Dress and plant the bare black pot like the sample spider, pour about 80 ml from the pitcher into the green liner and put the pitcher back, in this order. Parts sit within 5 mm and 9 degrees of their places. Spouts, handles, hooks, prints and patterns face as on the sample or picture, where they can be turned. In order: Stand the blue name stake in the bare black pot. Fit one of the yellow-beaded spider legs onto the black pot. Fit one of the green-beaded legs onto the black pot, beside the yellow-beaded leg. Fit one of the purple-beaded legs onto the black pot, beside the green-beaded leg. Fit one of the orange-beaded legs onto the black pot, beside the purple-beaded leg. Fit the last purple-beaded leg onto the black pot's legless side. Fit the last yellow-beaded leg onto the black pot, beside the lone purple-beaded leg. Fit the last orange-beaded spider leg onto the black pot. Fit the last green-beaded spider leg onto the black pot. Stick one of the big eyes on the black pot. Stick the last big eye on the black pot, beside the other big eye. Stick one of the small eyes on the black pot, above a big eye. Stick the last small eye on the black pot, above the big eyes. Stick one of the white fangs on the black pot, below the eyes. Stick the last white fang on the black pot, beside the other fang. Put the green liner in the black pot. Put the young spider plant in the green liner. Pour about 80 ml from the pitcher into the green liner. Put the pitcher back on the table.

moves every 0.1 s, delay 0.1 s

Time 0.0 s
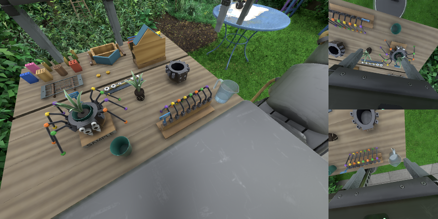C558 R561548373500600500586500551110e591478316 L461534307500600500414500449110e435463239

hold
B500500503
B501500512
B503500524
R498500500 L498500500 B505500537
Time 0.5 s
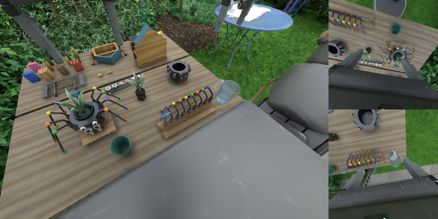C558 R561548373500600500586500551110e592478316 L461534307500600500414500449110e435463240

R496500501 B506500548
B507500558
L498500499 B508500565
B509501572
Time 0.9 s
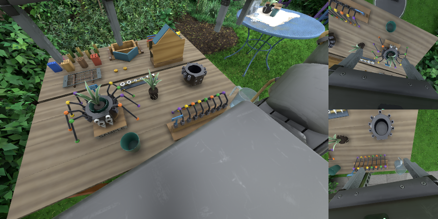C558 R561548373500600500586500551110e593478314 L461534307500600500414500449110e435463240

R499499500 B510501578
B510501581
B510501580
B510501582
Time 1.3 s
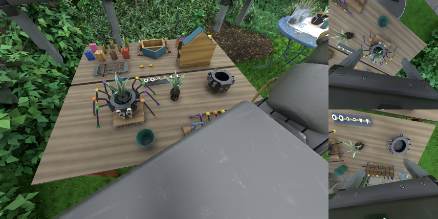C558 R560548373500600500586500551110e590478317 L460534307500600500414500449110e435463239

B510501580
B510501573
B509501568
B508500560
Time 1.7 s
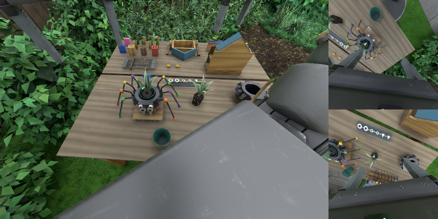C558 R560548373500600500586500551110e593478314 L460534307500600500414500449110e435463240

R501500499 B506500551
B505500541
R502500498 B503500529
B502500517
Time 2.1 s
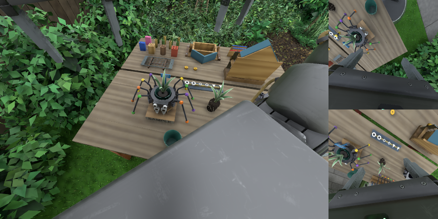C558 R560548373500600500586500551110e592478316 L460534307500600500414500449110e435463240

R503500499 L502500500 B499500506
B492500501
B481500500
B469500500
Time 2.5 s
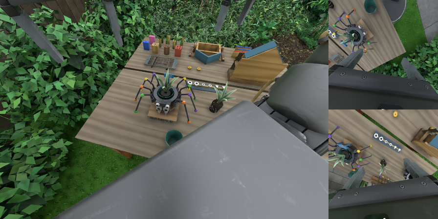C558 R561548373500600500586500551110e591478316 L461534307500600500414500449110e435463239

B458500500
B448500501
L502498497 B441500501
B435500502
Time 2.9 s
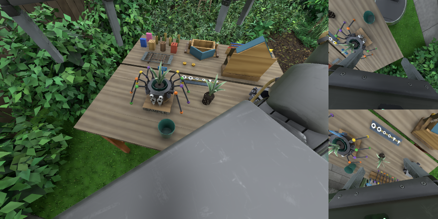C558 R561548373500600500586500551110e591478316 L461534307500600500414500449110e435463239

B432500502
B431500502
B431500501
B434500501
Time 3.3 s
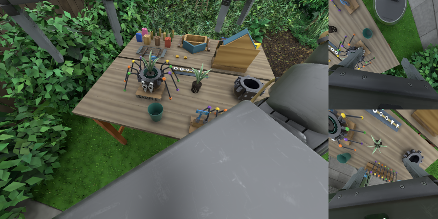C558 R561548373500600500586500551110e589478319 L461534307500600500414500449110e433463242

B439500501
B446500501
B455500501
B463500501
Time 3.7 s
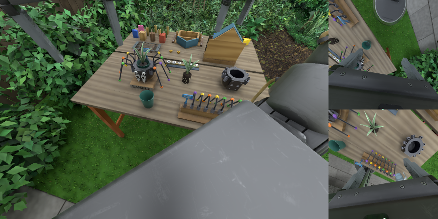C558 R561548373500600500586500551110e589478319 L461533307500600500414500449110e433463242

B475500501
B487500500
hold
hold
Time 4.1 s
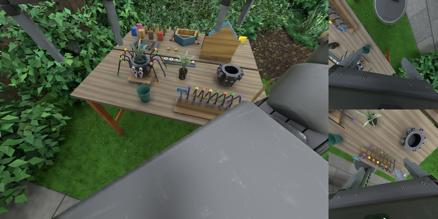C558 R561547373500600500586500551110e591478318 L461533307500600501414500449110e434463240

hold
hold
hold
R498504495500498501460e502500498
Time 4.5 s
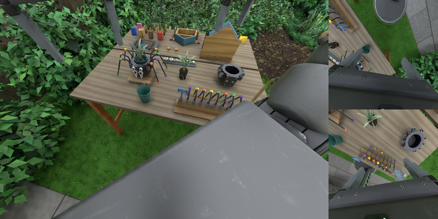C558 R561548373500600500586500551110e591478316 L461534307500600500414500449110e435463239

R494511493499496501460e506502498
R488521488499492502460
R483529483499489503460
R476536476499485504460
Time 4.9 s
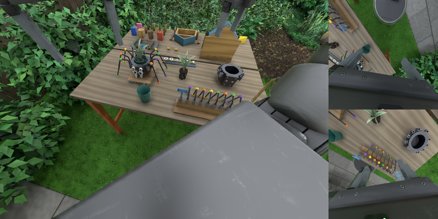C558 R558553369498600499582502557073e593479316 L461534307500600500414500449110e435463239

R470539473499482504460
R463539473499480503469
R459537474500480502500
R456536474501480501500
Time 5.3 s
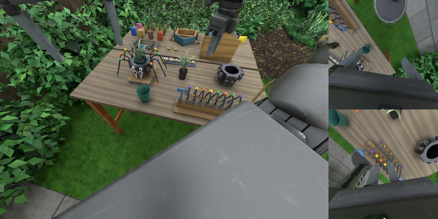C558 R546568360495600497566506575022e598485321 L461534307500600500414500449110e435463239

R457535474501480500500
R460536473501480499500e470506527
R464538473502480499500e469515533
R472537475502482498500e470519533
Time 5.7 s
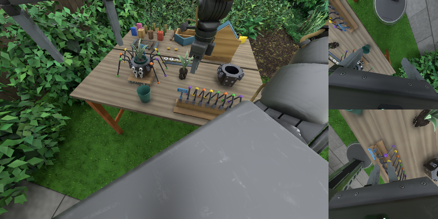C558 R530582349496600498543504590022e589487330 L461534307500600500414500449110e435463239

R479534479502485498500e471520530
R487527486501490498500e477515522
R493519491501494499500e484511514
R498510496
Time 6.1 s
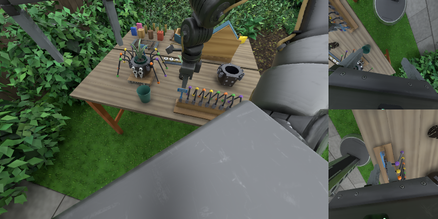C558 R522595342500600500527500596022e578494341 L461534307500600500414500449110e435463239

hold
R500500500
hold
hold
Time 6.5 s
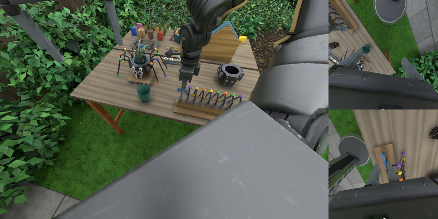C558 R522596341500600500525500597022e576495343 L461534307500600500414500449110e435463239

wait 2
R501504502
R502509503
R502517503
R502521502
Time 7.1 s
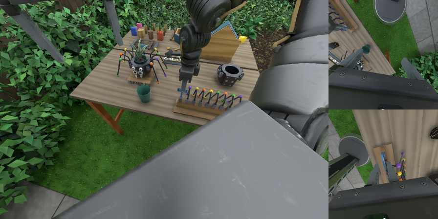C558 R522597342500600500525500597022e576496343 L461534307500600500414500449110e435463239

R501520501
R500515500
R500508500
hold
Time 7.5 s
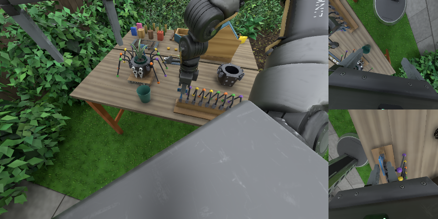C558 R523605343500600500525500597022e574500347 L461534307500600500414500449110e435463239

hold
hold
R500500500500500500478
hold
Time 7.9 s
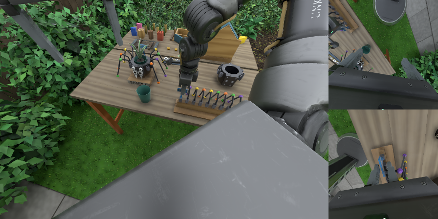C558 R523606343500600500525500597022e574501347 L461534307500600500414500449110e435463239

hold
hold
hold
hold
R500496499
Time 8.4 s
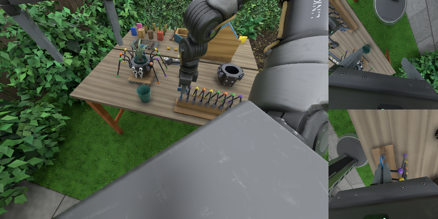C558 R523606343500600500525500597003e574501347 L461534307500600500414500449110e435463239

R500490499
R500482500500499500500
R500475501500498500500
R501473504499495500500
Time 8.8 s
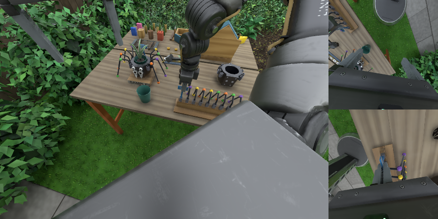C558 R523601343500600500525500597003e575499345 L461534307500600500414500449110e435463239

R502478507499491501500
R504485510499486501500
R505489512500483502500
R506491513500480502500e516505497
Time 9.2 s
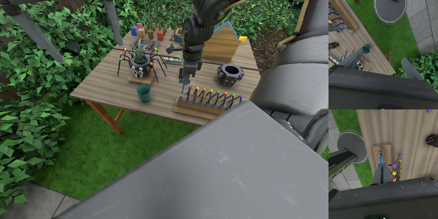C558 R524593346498600499511501599003e580495341 L461534307500600500414500449110e435463239

R507494513499479502500e516507499
R509495514500479502500
R510496514500479503500
R511496515500479502500
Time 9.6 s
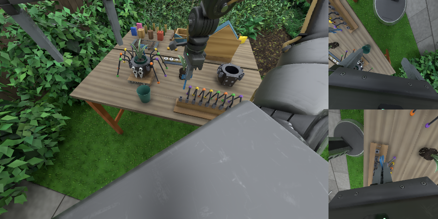C558 R527591351496600497483502598003e586497340 L461533307500600500414500449110e435463239

R512497515500479502500
R513497516501479502500
R514498516501479503500
R516498516501479502500
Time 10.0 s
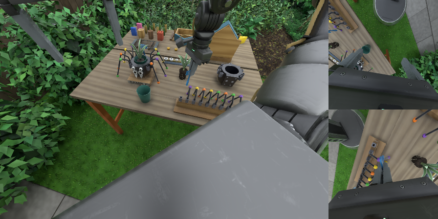C558 R532590357493600496456501590003e591499339 L461534307500600500414500449110e435463239

R518498517501479502500
R520498518501479502500
R520499518502479502500
R521500518502479502500
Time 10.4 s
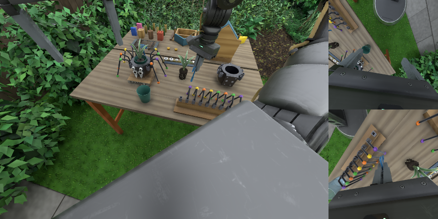C558 R539589364491599495432498574003e596501337 L461534307500600500414500449110e435463239

R523499518502478501500
R524499518502478501500
R525500518502479501500e510506498
R526500518502479502500
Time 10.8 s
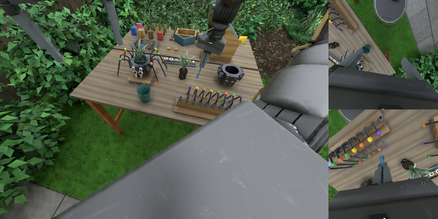C558 R548589371491599495414495551003e600502336 L461534307500600500414500449110e435463239

R527501518502479501500
R528500519502479501500
R529500519502479501500
R529500519502478501500
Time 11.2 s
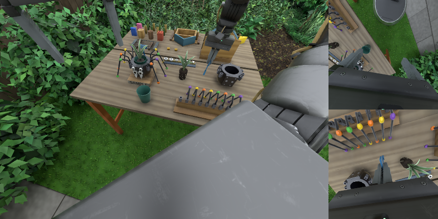C558 R557589377490599494404492528003e603505335 L461534307500600500414500449110e435463239

R530501519503478501500
R531501519503479500500
R531501519503479500500
R531501519503479500500
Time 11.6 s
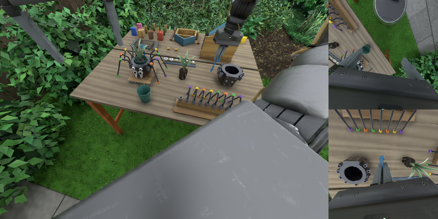C558 R571590386490599494401490496003e604504334 L461534307500600500414500449110e435463239

R530501519503478501500
R531501519502478500500
R530502519502479500500
R530502519503479500500
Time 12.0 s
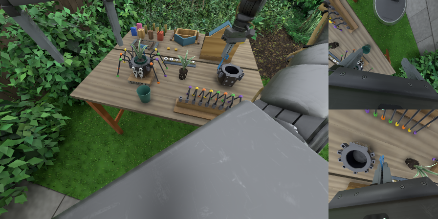C558 R583590393491599494406490467003e601504336 L461534307500600500414500449110e435463239

R529502519503479500500
R529502518503479499500
R528503518503479499500
R526503518503479499500
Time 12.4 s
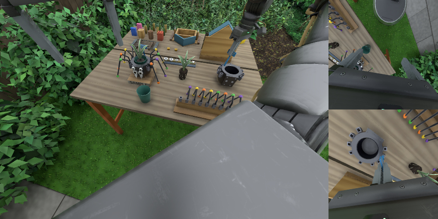C558 R595591401493600496419492442003e597504339 L461534307500600500414500449110e435463239

R525503517503479499500
R524503517502479498500
R523503516502479498500
R521504516502479498500
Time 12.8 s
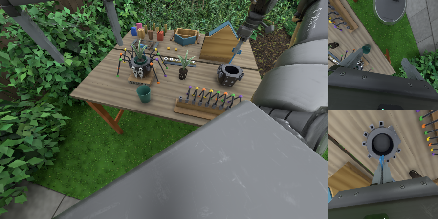C558 R604592408495600497439495421003e592507344 L461534307500600500414500449110e435463239

R520505515503479498500
R518505514502480498500
R516505513502483498500
R513506511501486498500
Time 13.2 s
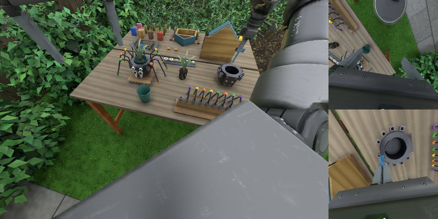C558 R612594413499600499463498407003e589512348 L461534307500600500414500449110e435463239

R509507509501490499500
R505506505501495499500
hold
hold
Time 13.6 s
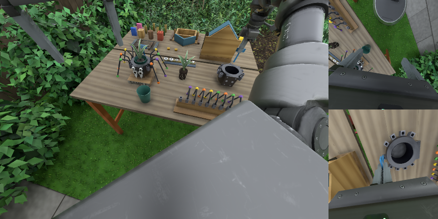C558 R615597416500600500474500403003e588517350 L461534307500600500414500449110e435463239

R500499499
R500500500500500500500
hold
R500500500
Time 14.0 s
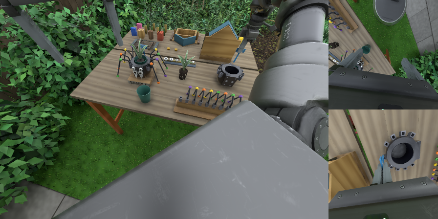C558 R615597417500600500474500403003e588517350 L461534307500600500414500449110e435463239

hold
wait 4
R499499500
R499499500
hold
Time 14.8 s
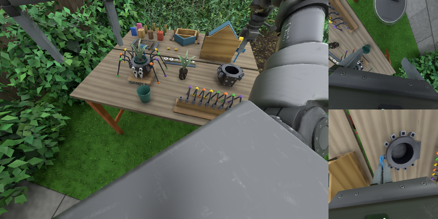C558 R615597416500600500474500403003e588517350 L461534307500600500414500449110e435463239

hold
R496504500
R492509499501500501500
R492512499
R494513499
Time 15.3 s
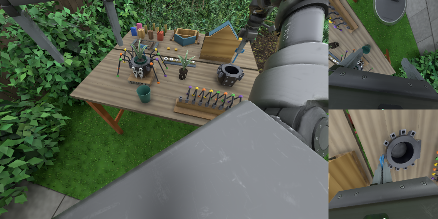C558 R614598417500600500474500403003e588517350 L461534307500600500414500449110e435463239

R497516499
R498521499
R498527500 L500501502
R499532501
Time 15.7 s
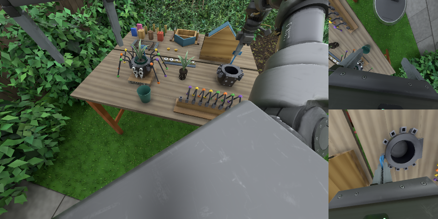C558 R613601417502600502474502403003e589517352 L461534307500600500414500449110e435463241

R500532499
hold
R503525493
L503499503
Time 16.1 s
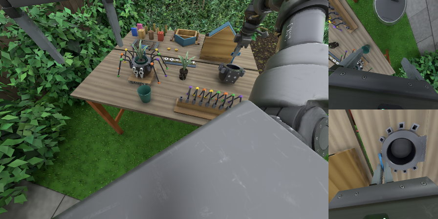C558 R613604419503600506475507403006e591518351 L461534307500600500414501449110e435463240

hold
hold
R500512491
R500514492
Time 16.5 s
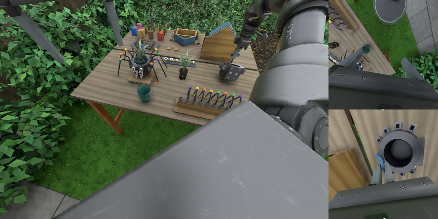C558 R613606419502600506475507403009e591519351 L461534307500600500414500449110e435463240

hold
hold
R500513491
hold
hold
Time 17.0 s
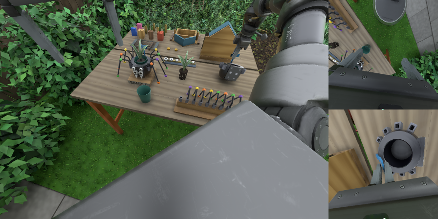C558 R612606419502600507475507403009e591519351 L461534307500600500414500449110e435463240

R501510491
R501507491
R501506491
hold
hold
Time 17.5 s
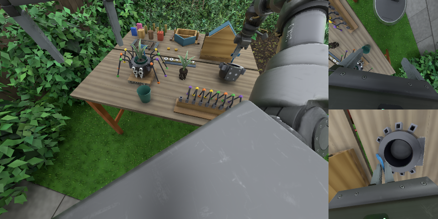C558 R612605418501600506475506403009e591518350 L461534307500600500414500449110e435463240

hold
hold
R502514493494501502500
hold
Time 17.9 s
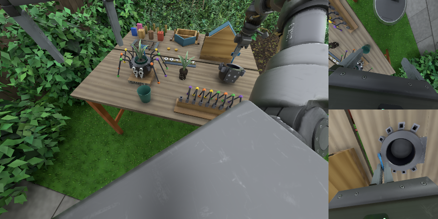C558 R612604419501600506476506403007e591518350 L461534307500600500414500449110e435463240

hold
hold
R502510492
R502507492
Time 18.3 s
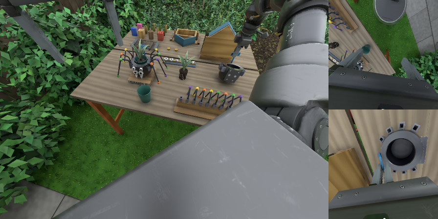C558 R612604419502600506476507403006e591518350 L461534307500600500414500449110e435463240

R502504492
R503505492
R504504495
R505502498e498506503
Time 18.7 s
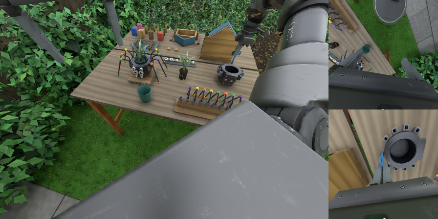C558 R612602418500600504475503403003e591517351 L461534307500600500414500449110e436463240

R504499499
R502496500
R500492500 L499500499
R498488500
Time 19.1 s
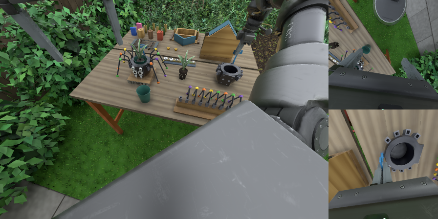C558 R612600416499600501475501403003e589517350 L461533307500600500414500449110e435463239

R498487500
R499487500
R500492500
hold
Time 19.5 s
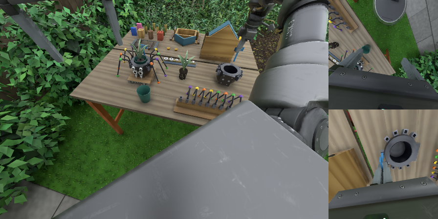C558 R612596417500600501475501403003e588515350 L461534307500600500414500449110e435463239

hold
hold
R501500499 L500500500
hold
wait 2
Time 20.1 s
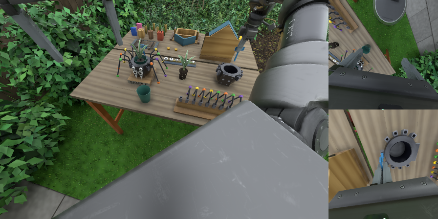C558 R612595416500600501475501403003e588515349 L461534307500600500414500449110e435463239

hold
R500500500500502501500
R501501500501504502500
R502502500501506504500
R502502501502507505500
